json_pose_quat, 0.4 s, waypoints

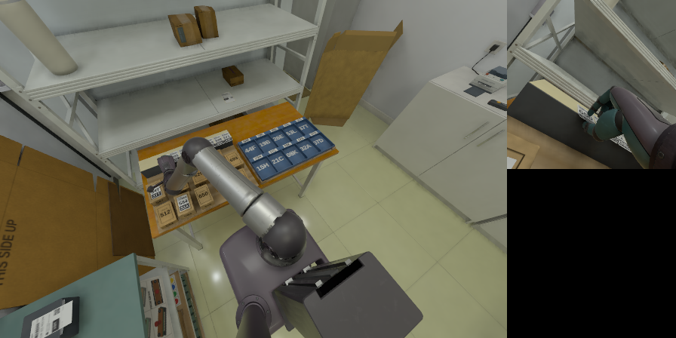R 736 290 845, 71 0 -71, 71 1 71, 5, tips 16 32 124, 16 61 126, 6 44 75, -10 40 66, -21 39 60. Base. Camera 6 122 1619, 49 -27 -83, -47 -88 0
{"arm": {"position": [0.736, 0.290, 0.845], "rotation": [0.270, 0.651, 0.656, 0.270], "gripper": 0.005, "thumb": [0.016, 0.032, 0.124], "index": [0.016, 0.061, 0.126], "middle": [0.006, 0.044, 0.075], "ring": [-0.010, 0.040, 0.066], "little": [-0.021, 0.039, 0.060]}, "base": [0.000, 0.000, 0.000]}

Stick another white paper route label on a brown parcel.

{"arm": {"position": [0.731, 0.290, 0.850], "gripper": 0.000, "thumb": [0.015, 0.040, 0.124], "index": [0.017, 0.052, 0.126], "middle": [0.006, 0.044, 0.074], "ring": [-0.010, 0.041, 0.066]}}
